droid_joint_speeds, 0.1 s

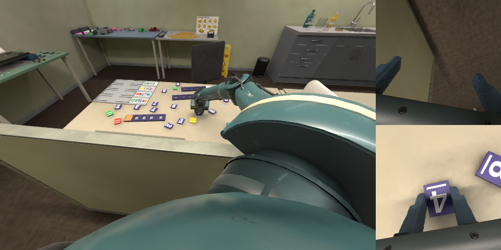R joints 70 55 -112 43 -92 37 -127, 522 -637 20, 27 -35 -90, -79 -61 0, 37. L joints 114 43 -100 85 -73 97 -138, 505 244 367, 0 0 -100, 0 100 0, 110. Torso joints 413. Base. Head -47 44. Camera 84 -59 594, 49 -52 -70, -73 -69 0

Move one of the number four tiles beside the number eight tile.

[0.04, 0.03, -0.01, 0.04, -0.02, 0.02, 0.01, 1.00, 0.00, 0.00, 0.00, 0.00, 0.00, 0.00, 0.00, 0.00, 0.000, 0.000, 0.000, 0.00, 0.00, 0.00]
